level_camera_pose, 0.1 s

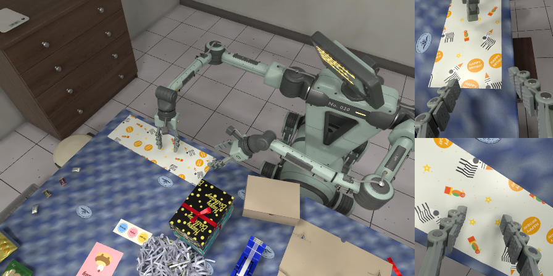R -156 933 673, -6 97 -21, -98 -2 21, 54. L 37 915 612, -66 72 22, 33 0 95, 76. Camera 972, 0 79 61, 100 -1 0
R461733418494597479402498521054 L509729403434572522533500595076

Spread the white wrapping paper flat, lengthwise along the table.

R466733414488597480412499548049 L509730403434572523533500595037
